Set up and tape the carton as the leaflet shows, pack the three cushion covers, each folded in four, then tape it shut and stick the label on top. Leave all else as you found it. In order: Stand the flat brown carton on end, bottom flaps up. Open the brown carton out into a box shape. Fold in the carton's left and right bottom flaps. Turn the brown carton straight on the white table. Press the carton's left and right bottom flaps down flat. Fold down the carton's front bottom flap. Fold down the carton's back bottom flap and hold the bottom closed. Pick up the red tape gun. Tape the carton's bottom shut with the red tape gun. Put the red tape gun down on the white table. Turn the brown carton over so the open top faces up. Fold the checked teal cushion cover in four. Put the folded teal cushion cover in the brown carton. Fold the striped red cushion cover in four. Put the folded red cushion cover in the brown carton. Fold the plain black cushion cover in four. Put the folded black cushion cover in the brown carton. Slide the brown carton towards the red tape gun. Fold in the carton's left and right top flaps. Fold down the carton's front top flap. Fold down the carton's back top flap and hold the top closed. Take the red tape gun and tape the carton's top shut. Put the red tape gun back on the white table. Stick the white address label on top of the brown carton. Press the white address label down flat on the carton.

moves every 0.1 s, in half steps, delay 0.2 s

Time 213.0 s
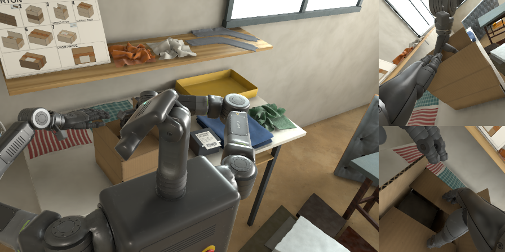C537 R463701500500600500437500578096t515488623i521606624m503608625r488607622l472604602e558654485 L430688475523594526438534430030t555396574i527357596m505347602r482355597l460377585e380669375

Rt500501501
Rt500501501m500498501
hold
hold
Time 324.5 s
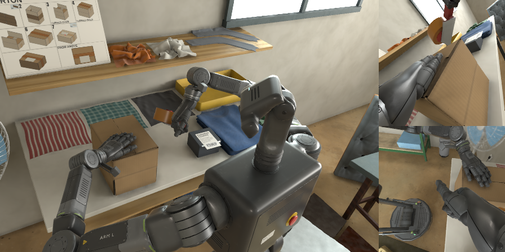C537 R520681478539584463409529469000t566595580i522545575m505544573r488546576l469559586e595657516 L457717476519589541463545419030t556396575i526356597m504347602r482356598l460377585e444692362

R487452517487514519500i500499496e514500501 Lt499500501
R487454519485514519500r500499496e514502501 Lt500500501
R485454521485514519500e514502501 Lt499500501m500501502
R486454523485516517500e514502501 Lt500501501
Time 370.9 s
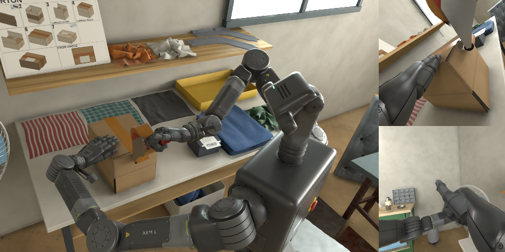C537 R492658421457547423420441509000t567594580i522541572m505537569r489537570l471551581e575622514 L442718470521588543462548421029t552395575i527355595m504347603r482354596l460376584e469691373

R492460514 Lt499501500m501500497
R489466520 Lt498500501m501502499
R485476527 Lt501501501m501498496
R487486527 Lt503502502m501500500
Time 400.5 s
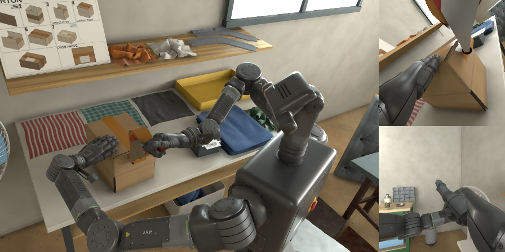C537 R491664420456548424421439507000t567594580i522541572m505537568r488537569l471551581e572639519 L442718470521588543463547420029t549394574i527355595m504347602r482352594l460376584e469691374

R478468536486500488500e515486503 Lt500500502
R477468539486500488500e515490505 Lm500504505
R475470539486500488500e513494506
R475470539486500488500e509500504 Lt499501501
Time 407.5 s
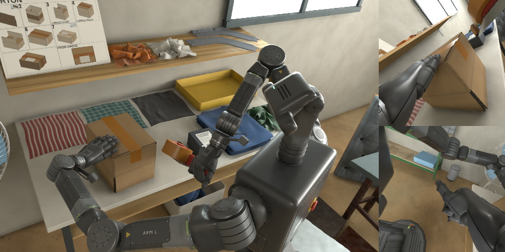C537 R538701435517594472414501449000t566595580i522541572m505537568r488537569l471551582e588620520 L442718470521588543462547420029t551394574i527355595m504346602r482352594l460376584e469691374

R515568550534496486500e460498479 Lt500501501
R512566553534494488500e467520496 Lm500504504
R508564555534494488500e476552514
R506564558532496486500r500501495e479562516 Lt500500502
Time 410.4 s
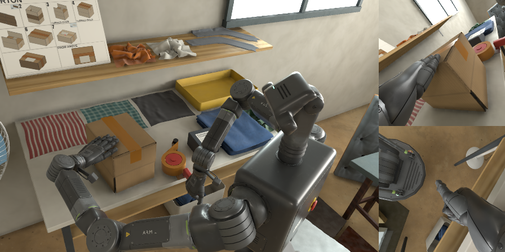C537 R544756473551580532430560462000t566594580i522540571m505537568r488537569l470551582e573659521 L442718470521588543462548420029t550394574i527355595m504347602r482352594l460376584e469691373

R500498502500500500500t498501500m501501496r500501496
R500500502i500504507m500505508r500504507l500502501
R502502500i501518523m500522532r500518523l499509506 Lt502501501
R502504500i501534529m500540539r499534531l498511507 Lt501501501
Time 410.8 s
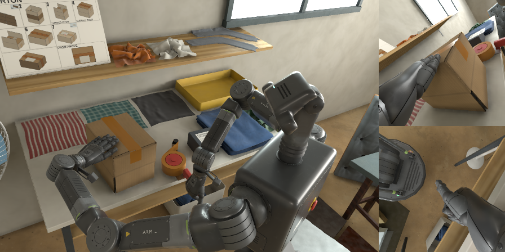C537 R543756473551580531430560461000t566594580i522540572m505537569r488537570l470551582e573659521 L442718470521588543463547420029t550395574i527355595m505347602r482352594l460376584e469690373

Ri502534523m500535528r499533525l498512506 Lm500503504
Rt499501500i501521510l499508504
Ri500510503m500512503r499511504l500505502 Lt501501501
Ri500503501 Lm499504504
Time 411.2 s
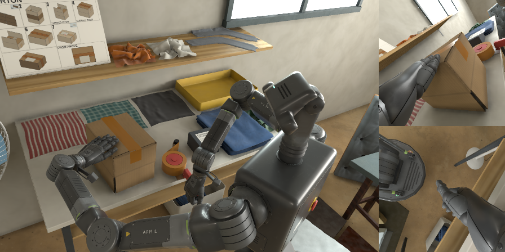C537 R543757473550580532430560461000t565595580i523575604m505575609r488571603l468565590e573659521 L442718470521588542463547420029t549395574i527355595m505346602r482352594l460376584e469690374

hold
R502500502t498501500l500501500
Lm500503503
Lt502501501
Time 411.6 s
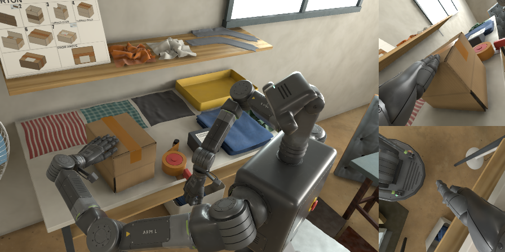C537 R543757473550580532430560461000t564596580i523580605m505584611r487579606l469569591e573659521 L442718470521588542462547420029t549395574i527355595m504347602r482352594l460376584e469690374

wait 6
Lm499504504
hold
hold
R486500488 L502496500m500504505
R469496477 L504482499
R460472469 L502458500
R460444469t500500501 L502438500t504500500m500501502
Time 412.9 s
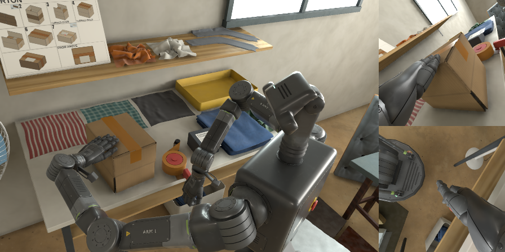C537 R541757472550580532430560461000t564596580i523580605m505584611r487579606l469569591e572660521 L442717470521588542462547420029t550395575i527355595m504348603r482352594l460376584e469690374

R476420478t501500500e484450489 L504440499m500497497
R494408491e502438500 L506456499t504500499m500497496
R504402499e515436505 L504468501m500498497
R504402501 L502472502m500497496
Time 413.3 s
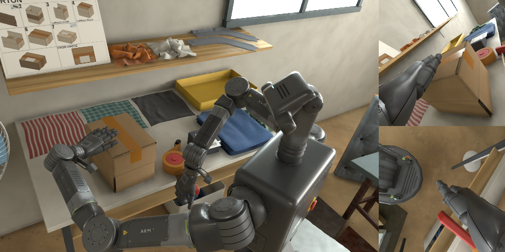C537 R534742466551580532430560462000t564596580i523580605m505584611r487579606l469569591e567651517 L442706470520589542462546420029t555396575i527355595m504349605r482352594l460376584e467686372

R502402502 L502470502t499500500m500497496
R501404504498502500500 L504464501500498498500t501500500
R499402508496506501500 L507458505499496496500t500500501
R499404514496510499500e538450509 L512456508497494492500
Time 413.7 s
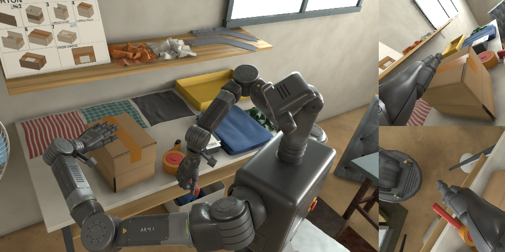C537 R534721467550581532429559462000t564596580i523580605m505584611r487579606l469569591e572638519 L442700470520589542463546420029t555396574i527355595m504350606r482352594l460376584e466684373

R496406523494518499500e542454509 L517454513496488487500t500501500
R492410532490524500500e549466513 L521454515495484483500t499500500
R489418539486528501500 L524458518492482479500
R489426543486532502500 L526460520491480475500t499499500
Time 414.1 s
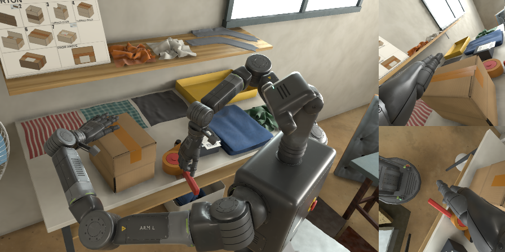C537 R533701471553582521425557467000t564596580i523580605m505584611r487579606l469569591e582629521 L445691472525588541473547416030t558397574i527355595m504350606r482352594l460376584e465681372

R489440543486534502500 L526468522493478473500t498499500e495486495
R491450540484534501500 L524472518493478475500t499499500e497488492
R491458540484534501500 L521476516491478475500t501500500
R493464538486532502500 L521478516491478475500t501500500
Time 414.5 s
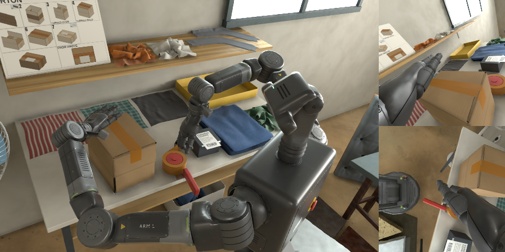C537 R531689478554584502418553479000t564596580i523580605m505584611r487579606l469569591e590628524 L449684476534585540493545411029t555396575i527355595m504350606r482352594l460376584e464679372

R492468536486532502500 L521482516491478475500t501500500
R492472534484534503500 L521482515493478475500t502501500
R492476534484534503500 L521484515493478475500t501500500
R494478534486532501500e527500505 L521486515491480475500t499500500
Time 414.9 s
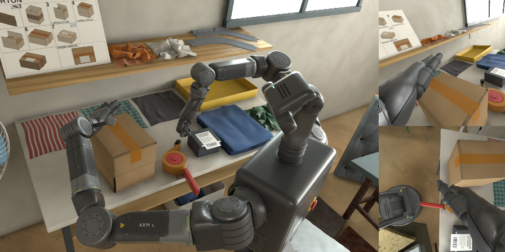C537 R528681486549584476413550495000t564596580i523580605m505584611r487579606l469569591e599629527 L454680480544580541518537409030t557397574i527355595m504350606r482352594l460376584e463676371

R496480533486532501500 L519486513491480475500t498499500
R494480532486534502500 L519488513494478477500t499500500
R496482531484534503500 L519488513494478477500
R496484531484532503500 L521490513491480475500
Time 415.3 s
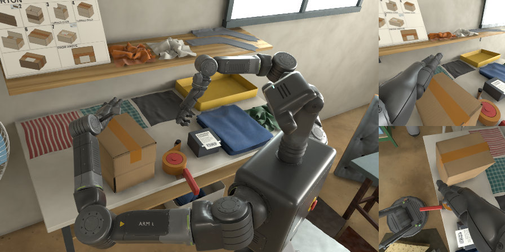C537 R526677492541581458413549509000t564596580i523580605m505584611r487579606l469569591e604629528 L458677483551574543536528411029t556396574i527355595m504350606r482352594l460376584e463675370

R495486529484534503500 L519490513491480475500t499500500
R495486529486534502500 L519490513491478475500t499499500
R497486529486532502500 L518490511493478475500e496484499
R497488529484534503500 L518492509493478475500
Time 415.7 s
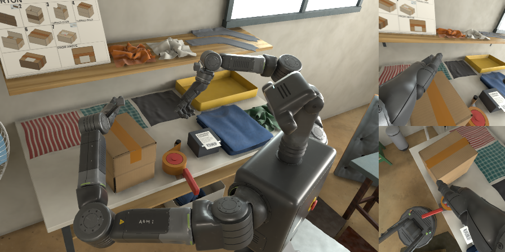C537 R524674498527576440417549525000t564596580i523580605m505584611r487579606l469569591e610632529 L462675487557567547553515416030t556397574i527355595m504350606r482352594l460376584e462673370

R497490527484534503500e525504502 L518492511492480477500
R495490527486532502500 L521492513492480477500t501500500
R495490529486534502500 L519492513491478475500
R497492527484534501500 L518492511491478475500t499500500
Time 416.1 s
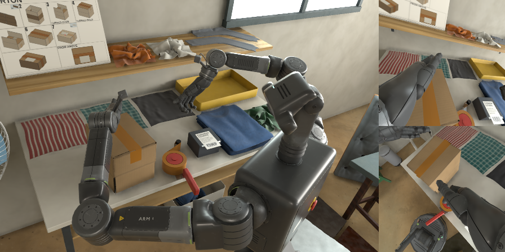C537 R522671505507568427425552541000t564596580i523580605m505584611r487579606l469569591e617634530 L466673490561559554568497427029t556396574i527355595m504350606r482352594l460376584e462669371

R496492525484532503500 L518492511493480475500t497499500
R496492525484532503500 L520492511493480475500
R497492527486534502500 L520494511491478475500t499499500
R497492527486534502500 L521494513491478475500t501500500
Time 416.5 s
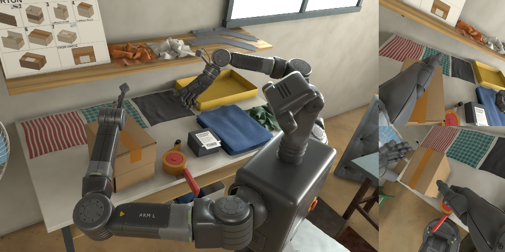C537 R521670510489560420434556551000t564596580i523580605m505584611r487579606l469569591e621636530 L469672493562551559576481437029t555396574i527355595m504350606r482352594l460376584e462668373

R495492527484534503500 L521494513491480475500
R495494527484532503500e518498497 L523494512493480475500t501500500
R495496527486532502500e518498497 L523494512493478475500t501501500
R493494528486534502500 L523494512491478475500t499500500
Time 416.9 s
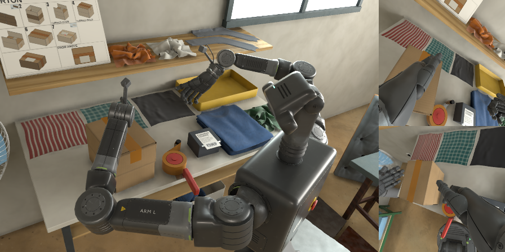C537 R518668517466549420448562559000t564596580i523580605m505584611r487579606l469569591e627637530 L474671496561543567579461453029t556396574i527355595m504350606r482352594l460376584e462667377

R493494528484534501500 L523492512491480475500t497499500
R495496529484534501500 L523496514491480475500t494498500
R493496530486534502500 L525494514491478475500t498499500
R491498530486534502500 L525494514491478475500t502501500
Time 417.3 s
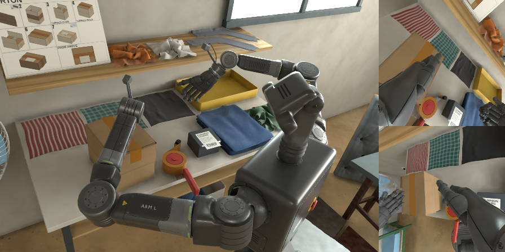C537 R516667524446539426463568563000t564596580i523580605m505584611r487579606l469569591e630638529 L479670500557536574576444469028t553395574i527355595m504350606r482352594l460376584e463666382

R492498532484532503500 L527494515493478475500
R492498532486532502500 L525496516493478475500e508488531
R492498526488526502500 L523496512494482479500
R493496518492520501500 L518496509495488485500
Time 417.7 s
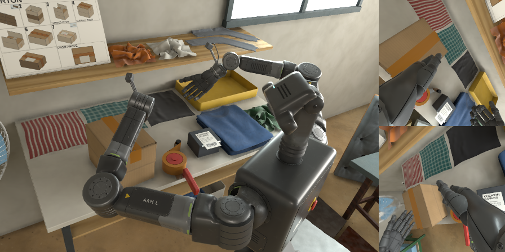C537 R514667532428531438477575563000t564596580i523580605m505584611r487579606l469569591e632638529 L484669504550531581568429485029t555396574i527355595m504350606r482352594l460376584e464664389

R496498509 L509498503497494492500
hold
R499498496500500500500
hold
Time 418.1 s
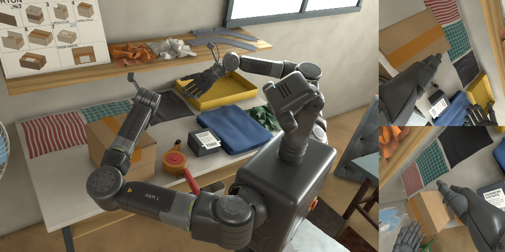C537 R512667535423528443482577562000t564596580i523580605m505584611r487579606l469569591e631638529 L486669506548530583564424491029t555396574i527355595m504350606r482352594l460376584e465663391

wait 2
R501498496
R501498494 L499498496
hold
L499496496
L499496496
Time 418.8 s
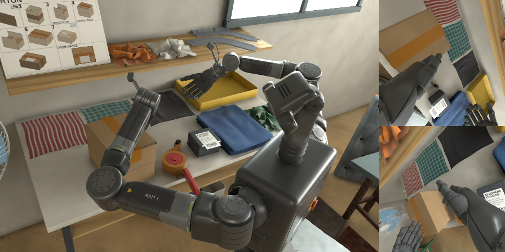C537 R513667535423528443482577562000t564596580i523580605m505584611r487579606l469569591e632638529 L486669506548530583564424490029t555396574i527355595m504350606r482352594l460376584e465663391

hold
Ri500503501
Rt498502498i501518507m500510505r500503503
Rt495504497i502539506m500532509r499520509l499509505
Rt493506497i503551494m500550502r498541507l496526508
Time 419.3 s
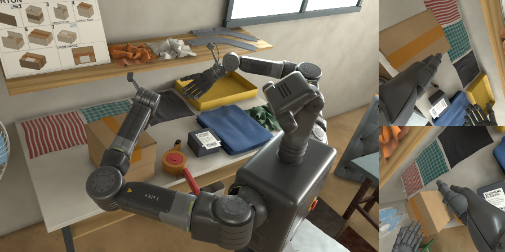C537 R513667535423528443482577562000t564597579i523587609m505587613r487579607l469569591e632638529 L486669505548530583564424490029t555396574i527355595m504350606r482352594l460376584e465663391

Rt496505496i502540485m500550489r496553492l493542500
Rt495504497m500531485r497541483l493541489
Ri501508493m500514489r498521486l496524488
Rt498501500m500506494r499508493l499509492
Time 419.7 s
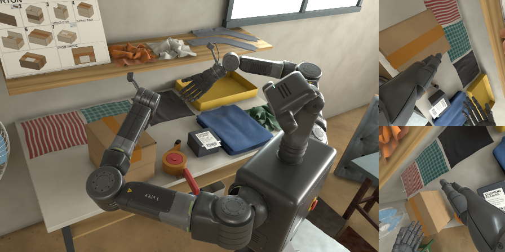C537 R513667535423528443482577562025t558603575i526640600m505646609r483637605l461613594e632638529 L486669505548530583564424490029t555396574i527355595m504350606r482352594l460376584e465663391

Ri500501499m500504497l500503497
Rm500503498 B501503499
Rt501500500 B502511496
B504522492
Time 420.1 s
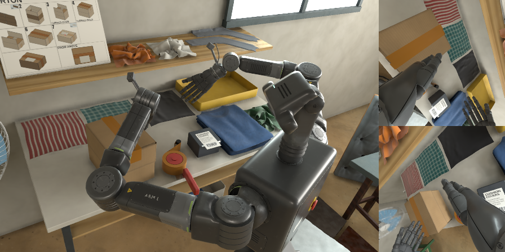C537 R513667535423528443482577562029t556604574i527643597m505654602r482645598l460623585e631638529 L486669506548530583564424490029t555396574i527355595m504349606r482352594l460376584e464663391

Rt499500500 B506534487
Rt497501500 B509544484
Rt496501500 B511553481
Rt499500500 B512559478
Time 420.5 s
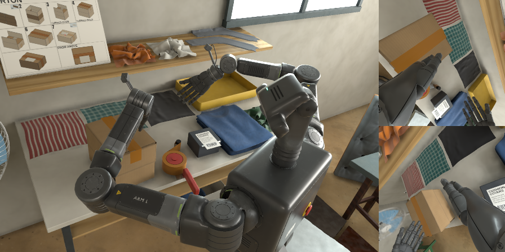C537 R506667528421528446484577562030t556604574i527643597m505654602r482645598l460623585e624637518 L479669500551530581564424488029t555396574i527355595m504349606r482352594l460376584e453663386

B513561477
B513564477
Rt501500500 B513563477
B512559478
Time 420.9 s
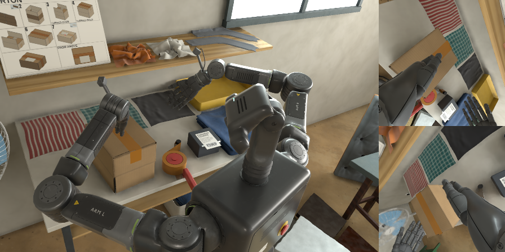C537 R493667517417528451489577563030t555604574i527643597m505654602r482645598l460623585e611638499 L464669490556530577563424484029t555396574i527355595m504349606r482352594l460376584e431663379

B511553480
B509545483
B507536487
B505525491
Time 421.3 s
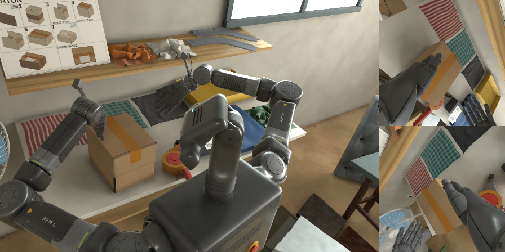C537 R480667507414528457493577564029t555604574i527643597m505654602r482645598l460623585e598638482 L449669482561529574561424480029t555396574i527355595m504349606r482352594l460376584e410663374

B503513495
hold
hold
hold
